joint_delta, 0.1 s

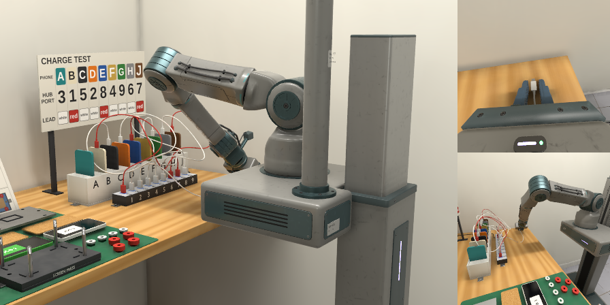R joints -9 77 -49 110 22 -2 66, 444 -393 16, -3 -74 -67, -100 3 0, 21. Torso joints 588. Base. Camera -658 1197 503, 59 -78 -20, -79 -61 0

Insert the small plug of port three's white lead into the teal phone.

R501501501499501500500479 B500500500
